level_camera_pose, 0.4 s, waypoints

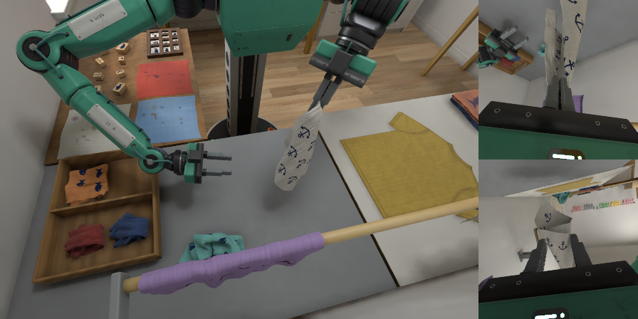R -18 572 334, 99 12 2, -2 0 100, 40. L 174 346 343, -36 81 -46, 79 1 -61, 2. Base. Camera 719, 2 85 52, 100 -3 0
R496643334599512502498500600040 L543587336464581454579501439002 B500500500

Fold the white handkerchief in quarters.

R498644337599512494506500600040 L543586336476583450590500457000
